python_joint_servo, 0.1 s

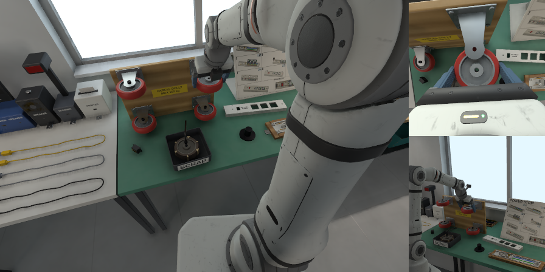R joints -11 6 111 1 38 -3, 568 100 234, 41 9 -91, 23 -97 0, 99. Torso joints 408. Camera 0 146 633, 62 -3 -78, -5 -100 0
arm.servo_j([-0.190, 0.103, 1.942, 0.019, 0.669, -0.052])
arm.gripper.move(0.099)
torso.move(0.408)

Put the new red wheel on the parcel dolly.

arm.servo_j([-0.191, 0.136, 1.901, 0.018, 0.672, -0.050])
arm.gripper.move(0.089)
